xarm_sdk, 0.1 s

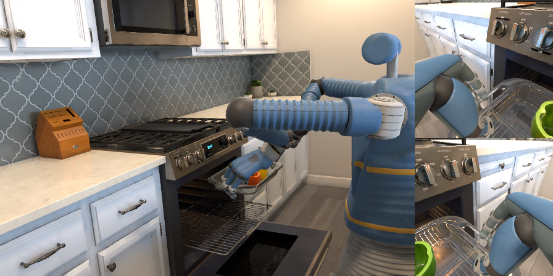R 632 -196 732, 46 17 -87, 45 -89 6, 41, tips 28 38 198, 36 111 200, 7 99 197, -22 103 194. L 632 190 733, 47 -17 -87, -44 -89 -7, 42, tips 28 -39 198, 36 -112 200, 7 -102 197, -22 -106 194. Camera -84 1539 1284, 52 -83 -20, -85 -51 -7
right.set_servo_cartesian([632.4, -196.3, 731.6, 176.0, -29.4, 28.7])
right.set_gripper_position(225)
right.move_thumb(27.8, 38.5, 198.0)
right.move_index(36.2, 111.1, 199.6)
right.move_middle(7.4, 99.1, 196.5)
right.move_ring(-21.8, 103.2, 193.7)
left.set_servo_cartesian([632.1, 190.5, 732.5, -175.6, -29.6, -28.6])
left.set_gripper_position(231)
left.move_thumb(27.6, -39.3, 197.6)
left.move_index(36.0, -112.3, 199.7)
left.move_middle(7.4, -101.6, 196.5)
left.move_ring(-21.6, -106.2, 193.6)

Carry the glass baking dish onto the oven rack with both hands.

right.set_servo_cartesian([666.4, -199.2, 690.0, 174.3, -29.7, 31.0])
right.set_gripper_position(142)
right.move_thumb(24.5, 69.5, 189.1)
right.move_index(36.9, 90.3, 194.3)
left.set_servo_cartesian([665.3, 193.8, 691.1, -174.1, -29.8, -30.8])
left.set_gripper_position(149)
left.move_thumb(24.8, -68.3, 189.6)
left.move_index(36.3, -93.1, 195.5)
left.move_ring(-21.6, -106.6, 193.7)
